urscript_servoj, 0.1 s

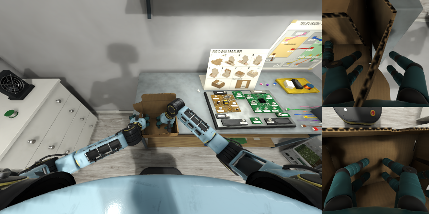R joints 21 13 -44 91 35 -86 -47, 414 -12 22, 0 28 -96, -2 96 28, 27, tips 19 -21 130, 19 23 131, -19 23 131, -19 -20 130. L joints 12 39 -60 120 -15 -73 -19, 434 124 72, 72 2 -69, -1 100 2, 59, tips 19 37 131, 19 -38 131, -19 -38 131, -19 36 131. Torso joints 760. Base. Head 0 56. Camera 121 0 668, 56 0 -83, 0 -100 0
servoj([0.3679, 0.2199, -0.7767, 1.5814, 0.6172, -1.4990, -0.8185]) # right
rq_move(193) # right
set_thumb([0.019, -0.021, 0.130]) # right
set_index([0.019, 0.023, 0.131]) # right
set_middle([-0.019, 0.023, 0.131]) # right
set_ring([-0.019, -0.020, 0.130]) # right
servoj([0.2012, 0.6730, -1.0495, 2.0959, -0.2576, -1.2768, -0.3394]) # left
rq_move(121) # left
set_thumb([0.019, 0.037, 0.131]) # left
set_index([0.019, -0.038, 0.131]) # left
set_middle([-0.019, -0.038, 0.131]) # left
set_ring([-0.019, 0.036, 0.131]) # left
set_torso([0.760])
set_base([0.000, 0.000, 0.0000])
set_head([-0.0023, 0.9799])

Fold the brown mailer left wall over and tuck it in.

servoj([0.3618, 0.2181, -0.7765, 1.5658, 0.6176, -1.4743, -0.8287]) # right
rq_move(182) # right
set_thumb([0.019, -0.026, 0.132]) # right
set_ring([-0.019, -0.026, 0.131]) # right
servoj([0.1981, 0.6763, -1.0477, 2.1120, -0.2618, -1.2934, -0.3399]) # left
set_base([0.000, 0.000, -0.0003])
set_head([-0.0051, 0.9789])
